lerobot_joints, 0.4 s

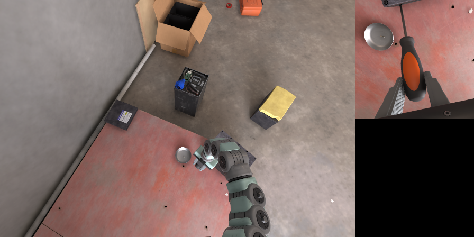R joints 17 -3 28 24 70 -31 55, 317 -171 319, -10 26 -96, -93 -36 0, 35. Torso joints 95. Base. Head -26 69. Camera 270 -24 1288, 33 -16 -93, -43 -90 0
{"j1.pos": 17.2, "j2.pos": -2.6, "j3.pos": 28.3, "j4.pos": 23.5, "j5.pos": 69.5, "j6.pos": -31.3, "j7.pos": 55.1, "grip.pos": 32, "t1.pos": 94.7, "forward.pos": 0.0, "left.pos": 0.0, "turn_left.pos": 0.0, "pan.pos": -25.7, "tilt.pos": 68.7}

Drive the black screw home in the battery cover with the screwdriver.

{"j1.pos": 24.8, "j2.pos": -1.3, "j3.pos": 29.8, "j4.pos": 25.8, "j5.pos": 64.9, "j6.pos": -32.1, "j7.pos": 56.2, "grip.pos": 30, "t1.pos": 94.8, "forward.pos": 0.1, "left.pos": 0.1, "turn_left.pos": 0.0, "pan.pos": -25.7, "tilt.pos": 68.7}
